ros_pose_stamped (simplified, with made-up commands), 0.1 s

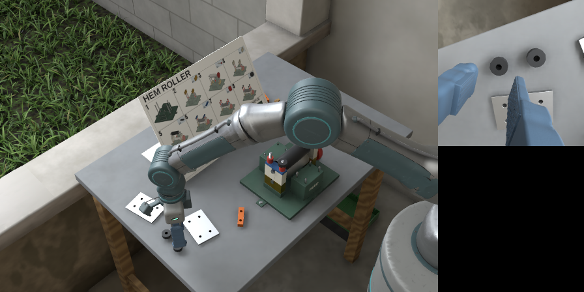R 535 440 66, 0 -1 -100, 87 -50 0, 38. Base. Camera -177 817 1189, 56 -42 -72, -62 -78 -3
pose: {position: {x: 0.5351, y: 0.4396, z: 0.0659}, orientation: {x: 0.865, y: 0.502, z: -0.006, w: 0.005}}
gripper: {position: 0.0380}
base: {forward: 0.0000, left: 0.0000, turn_left: 0.000}

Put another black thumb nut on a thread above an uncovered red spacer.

pose: {position: {x: 0.5366, y: 0.4480, z: 0.0571}, orientation: {x: 0.867, y: 0.499, z: 0.000, w: 0.001}}
base: {forward: -0.0001, left: -0.0001, turn_left: 0.000}
